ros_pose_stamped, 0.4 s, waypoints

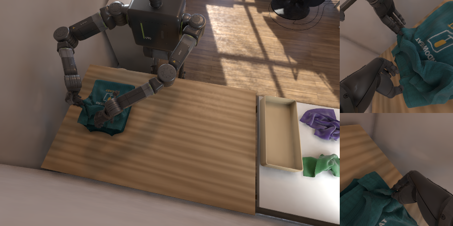R 512 -366 127, -7 20 -98, 30 -93 -21, 0, tips 15 40 125, 23 53 126, 2 49 126, -12 47 121, -28 49 109. L 578 -169 120, 10 4 -99, -18 98 2, 36, tips 15 -21 124, 21 -72 125, 4 -72 125, -13 -73 122, -28 -75 109. Base. Camera 840 287 1070, -39 -11 -92, -24 97 -1
right_pose: {position: {x: 0.5117, y: -0.3658, z: 0.1268}, orientation: {x: -0.982, y: -0.157, z: 0.018, w: 0.106}}
right_gripper: {position: 0.0000}
right_thumb: {thumb_x: 0.0155, thumb_y: 0.0397, thumb_z: 0.1246}
right_index: {index_x: 0.0226, index_y: 0.0530, index_z: 0.1265}
right_middle: {middle_x: 0.0016, middle_y: 0.0494, middle_z: 0.1258}
right_ring: {ring_x: -0.0123, ring_y: 0.0471, ring_z: 0.1211}
right_little: {little_x: -0.0280, little_y: 0.0486, little_z: 0.1093}
left_pose: {position: {x: 0.5784, y: -0.1688, z: 0.1203}, orientation: {x: -0.090, y: 0.995, z: 0.014, w: 0.050}}
left_gripper: {position: 0.0362}
left_thumb: {thumb_x: 0.0152, thumb_y: -0.0212, thumb_z: 0.1242}
left_index: {index_x: 0.0210, index_y: -0.0724, index_z: 0.1255}
left_middle: {middle_x: 0.0041, middle_y: -0.0724, middle_z: 0.1250}
left_ring: {ring_x: -0.0128, ring_y: -0.0729, ring_z: 0.1217}
left_little: {little_x: -0.0277, little_y: -0.0746, little_z: 0.1090}
base: {forward: 0.0000, left: 0.0000, turn_left: 0.000}

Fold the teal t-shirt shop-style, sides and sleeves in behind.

right_pose: {position: {x: 0.5116, y: -0.3659, z: 0.1270}, orientation: {x: -0.982, y: -0.157, z: 0.018, w: 0.106}}
right_thumb: {thumb_x: 0.0202, thumb_y: 0.0771, thumb_z: 0.1039}
right_index: {index_x: 0.0188, index_y: 0.0281, index_z: 0.1149}
right_middle: {middle_x: 0.0047, middle_y: 0.0388, middle_z: 0.1198}
right_ring: {ring_x: -0.0124, ring_y: 0.0472, ring_z: 0.1212}
right_little: {little_x: -0.0279, little_y: 0.0494, little_z: 0.1093}
left_pose: {position: {x: 0.5646, y: -0.1381, z: 0.1384}, orientation: {x: -0.067, y: 0.997, z: -0.016, w: 0.032}}
left_gripper: {position: 0.0364}
left_thumb: {thumb_x: 0.0153, thumb_y: -0.0210, thumb_z: 0.1242}
left_index: {index_x: 0.0210, index_y: -0.0724, index_z: 0.1254}
left_middle: {middle_x: 0.0042, middle_y: -0.0725, middle_z: 0.1250}
left_little: {little_x: -0.0276, little_y: -0.0748, little_z: 0.1090}
base: {forward: -0.0002, left: -0.0001, turn_left: 0.000}
